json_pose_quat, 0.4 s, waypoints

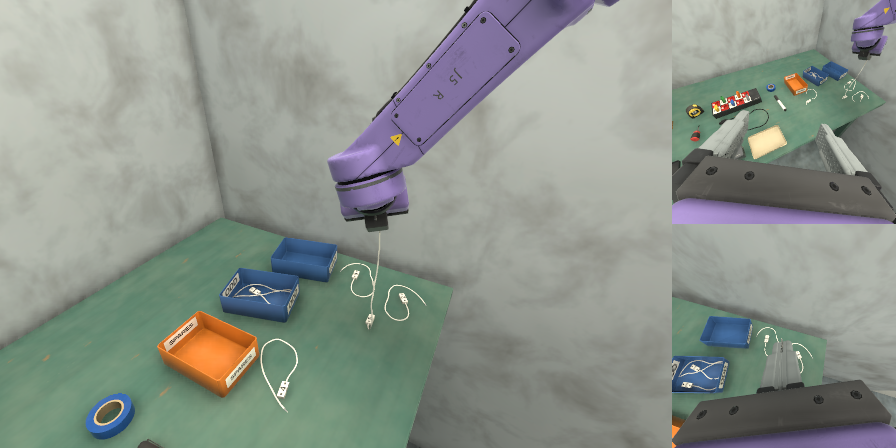R 351 -542 262, -32 -68 -66, -95 25 20, 1. L 488 5 403, 40 -75 -52, -92 -36 -19, 94. Camera 516 -58 540, -16 -85 -51, -98 18 0
{"right": {"position": [0.351, -0.542, 0.262], "rotation": [0.376, 0.588, -0.695, 0.175], "gripper": 0.001}, "left": {"position": [0.488, 0.005, 0.403], "rotation": [0.204, 0.692, -0.530, 0.446], "gripper": 0.094}}

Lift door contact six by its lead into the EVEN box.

{"right": {"rotation": [0.376, 0.588, -0.694, 0.175], "gripper": 0.004}, "left": {"position": [0.488, 0.005, 0.402]}}
